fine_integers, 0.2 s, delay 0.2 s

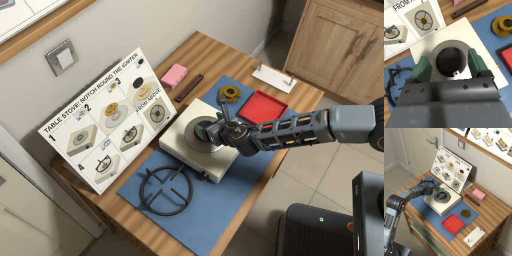R 695 -95 1011, 63 -52 -58, -64 -77 0, 78. Camera 609 446 1825, 14 -53 -84, -97 -26 0
69458,-9516,101051,23931,-8659,12352,7831

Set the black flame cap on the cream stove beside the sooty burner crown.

69820,-9779,100299,23909,-8649,12353,7832
